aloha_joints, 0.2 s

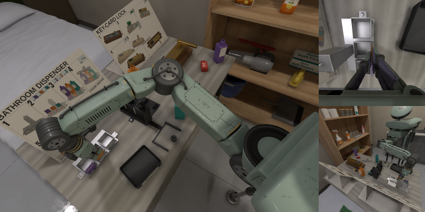R joints -3 109 -93 86 107 -94 -22, 622 382 857, 4 -11 -99, -94 -33 0, 2. Torso joints 566. Base. Camera 258 271 1509, 48 -28 -83, -61 -79 -9
[-0.047, 1.908, -1.631, 1.500, 1.867, -1.649, -0.378, 0.01, 0.566, 0.000, 0.000, 0.000]

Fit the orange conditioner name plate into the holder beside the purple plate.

[0.006, 1.885, -1.603, 1.540, 1.863, -1.602, -0.383, 0.00, 0.566, 0.000, 0.000, 0.000]
